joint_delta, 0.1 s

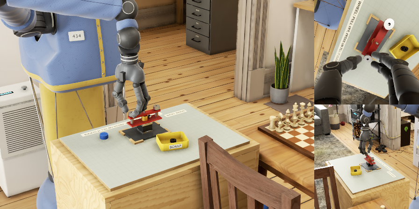R joints 118 25 -110 110 -75 21 143, 702 -56 121, 0 -1 -100, 87 49 0, 25, tips 0 -24 176, 15 23 178, -15 23 178. Torso joints 525. Camera 2249 -754 894, -81 42 -41, 47 88 -1

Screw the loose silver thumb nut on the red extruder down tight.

R514497481503520506264501t500500501i500500500m500500500
